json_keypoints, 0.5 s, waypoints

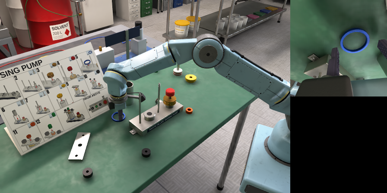R 689 201 34, -1 0 -100, 77 -64 -1, 72. Base. Camera 241 816 693, 38 -71 -59, -88 -48 0
{"arm": {"points": [690.1, 201.1, 153.8, 653.9, 230.3, 34.1, 723.9, 171.4, 33.5]}, "base": [0.0, 0.0, 0.000]}

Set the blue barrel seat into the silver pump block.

{"arm": {"points": [688.2, 199.4, 139.9, 652.9, 229.3, 20.0, 723.2, 170.0, 19.8]}, "base": [0.0, -0.1, 0.000]}
